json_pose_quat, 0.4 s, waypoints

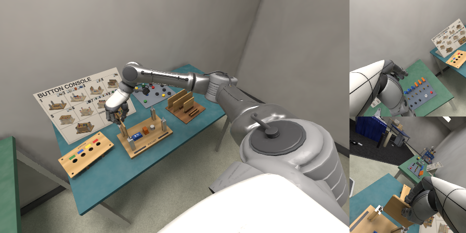R 620 -127 1006, 4 9 -100, -8 99 8, 1, tips 17 42 133, 23 60 134, 5 59 132, -11 44 72. L 367 530 1380, 0 0 -100, -100 0 0, 104, tips 9 10 133, 25 -112 135, 7 -113 135, -11 -113 131. Base. Head -38 47. Camera 117 -48 1513, 53 -42 -73, -62 -79 0
{"right": {"position": [0.620, -0.127, 1.006], "rotation": [0.020, -0.039, 0.998, 0.042], "gripper": 0.001, "thumb": [0.017, 0.042, 0.133], "index": [0.023, 0.060, 0.134], "middle": [0.005, 0.059, 0.132], "ring": [-0.011, 0.044, 0.072]}, "left": {"position": [0.367, 0.530, 1.380], "rotation": [0.001, 0.706, -0.708, 0.001], "gripper": 0.104, "thumb": [0.009, 0.010, 0.133], "index": [0.025, -0.112, 0.135], "middle": [0.007, -0.113, 0.135], "ring": [-0.011, -0.113, 0.131]}, "base": [0.000, 0.000, 0.000], "head": [-0.665, 0.821]}

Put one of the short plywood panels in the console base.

{"right": {"position": [0.621, -0.127, 0.997], "gripper": 0.000, "thumb": [0.020, 0.054, 0.128], "index": [0.023, 0.054, 0.132], "middle": [0.005, 0.054, 0.130]}, "left": {"position": [0.367, 0.531, 1.380]}, "head": [-0.662, 0.821]}
